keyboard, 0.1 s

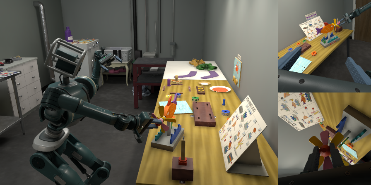R 75 530 1083, 78 33 53, -51 82 25, 26. L -189 368 1715, 60 27 -75, -77 44 -46, 110. Base. Camera 709, -1 32 95, 100 3 0

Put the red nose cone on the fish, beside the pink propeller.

R> z14
